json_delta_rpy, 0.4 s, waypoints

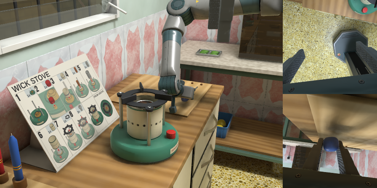R 438 -339 901, -33 -80 -49, 92 -38 0, 33. L 435 274 1319, 0 0 -100, 0 -100 0, 128. Base. Camera 563 993 1455, 6 -92 -38, -100 -6 0

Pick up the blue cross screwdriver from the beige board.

{"right": {"position": {"x": -0.1, "y": 0.8, "z": 8.7}, "rotation": {"roll": -0.3, "pitch": 0.2, "yaw": 0.0}, "grip": 0.20}, "left": {"position": {"x": 0.1, "y": 0.0, "z": 0.0}}}
